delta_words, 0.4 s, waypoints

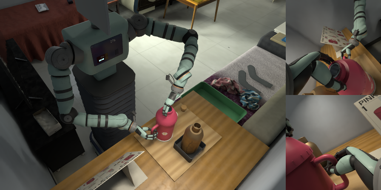R 91 992 589, 93 26 26, 27 0 -96, 5, tips 13 30 105, 18 48 105, 3 48 105. L 151 857 654, 1 100 2, 51 -2 86, 67, tips 12 0 104, 17 -79 106, 3 -79 105. Base. Camera 1924, 1 75 66, 100 -2 0

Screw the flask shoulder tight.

R near 1 tipaway 0 close 1t500501499m500499500 L left 1 ccw 48 open 1t500501500i501501500m500500500 B500499500
